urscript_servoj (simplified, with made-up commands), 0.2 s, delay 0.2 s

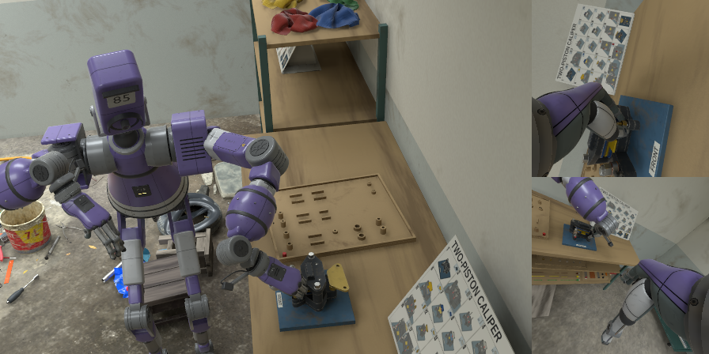R joints 130 42 -65 111 -88 81 -156, 481 -54 1089, 0 1 -100, 67 74 1, 96, tips 15 -12 123, 21 106 124, 4 106 125, -13 107 122. L joints -41 138 55 82 64 -94 81, 570 399 896, -36 35 -86, -63 -77 -5, 2, tips 15 -33 125, 16 -58 126, 6 -43 74, -10 -40 66. Torso joints 345. Base. Camera 1687 238 2014, -83 8 -55, 15 99 -7
right: servoj([2.2654, 0.7378, -1.1411, 1.9433, -1.5414, 1.4157, -2.7171])
right: rq_move(0)
right: set_thumb([0.015, -0.012, 0.123])
right: set_index([0.021, 0.106, 0.124])
right: set_middle([0.004, 0.106, 0.125])
right: set_ring([-0.013, 0.107, 0.122])
left: servoj([-0.7180, 2.4080, 0.9570, 1.4357, 1.1183, -1.6407, 1.4144])
left: rq_move(248)
left: set_thumb([0.015, -0.033, 0.125])
left: set_index([0.016, -0.058, 0.126])
left: set_middle([0.006, -0.043, 0.074])
left: set_ring([-0.010, -0.040, 0.066])
set_torso([0.345])
set_base([0.000, 0.000, 0.0000])

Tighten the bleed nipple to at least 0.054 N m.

right: servoj([2.2655, 0.7369, -1.1415, 1.9425, -1.5419, 1.4158, -2.7171])
left: servoj([-0.5860, 2.1747, 0.8607, 1.7990, 0.8471, -1.3308, 1.1487])
left: rq_move(254)
left: set_thumb([0.016, -0.049, 0.119])
left: set_index([0.018, -0.044, 0.120])
left: set_middle([0.006, -0.043, 0.072])
left: set_ring([-0.010, -0.040, 0.063])
set_base([0.000, 0.000, -0.0001])
